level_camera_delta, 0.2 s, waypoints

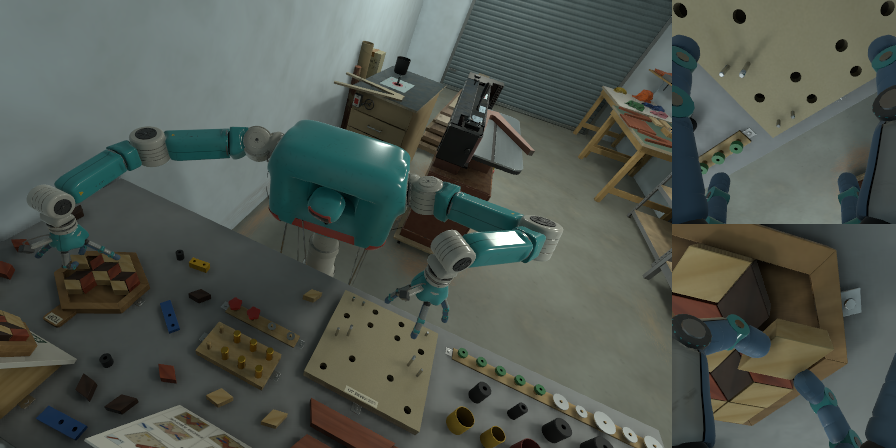R -581 832 625, 0 100 0, -13 0 99, 27, tips 0 -21 112, 95 0 109, 0 19 111, -98 0 106. L 335 655 464, 0 100 -1, -97 0 25, 126, tips 0 73 123, 73 0 123, 0 -73 123, -73 0 123. Base. Camera 893, 13 66 74, 98 -19 0

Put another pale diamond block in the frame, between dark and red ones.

R500505501500499501486t500511493i500500500m500482488r500500500 L500500500501500500500 B500500500
